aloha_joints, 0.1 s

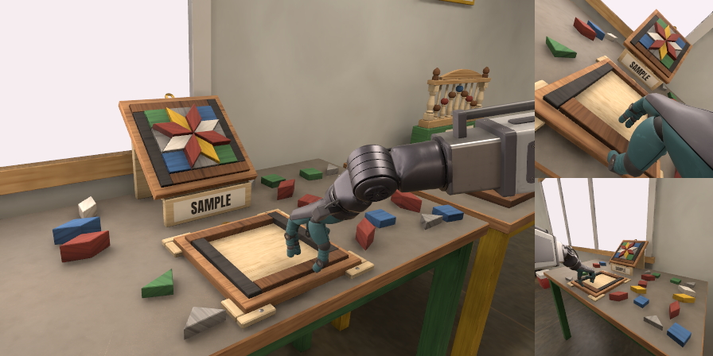R joints -62 77 50 -34 -56 64, 395 500 887, 1 0 -100, 98 22 1, 49, tips 15 14 122, 24 78 123, 7 79 123, -8 29 71, -18 31 62. Torso joints 703. Base. Camera -173 848 1281, 85 -39 -34, -40 -91 5
[-1.089, 1.350, 0.050, -0.592, -0.977, 1.117, 0.53, 0.015, 0.014, 0.122, 0.024, 0.078, 0.123, 0.007, 0.079, 0.123, -0.008, 0.029, 0.071, -0.018, 0.031, 0.062, 0.703, 0.000, 0.000, 0.000]

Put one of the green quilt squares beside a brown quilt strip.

[-1.047, 1.373, 0.048, -0.574, -0.980, 1.069, 0.70, 0.015, 0.006, 0.122, 0.024, 0.088, 0.123, 0.007, 0.089, 0.123, -0.009, 0.031, 0.076, -0.017, 0.032, 0.069, 0.703, 0.000, 0.000, 0.000]
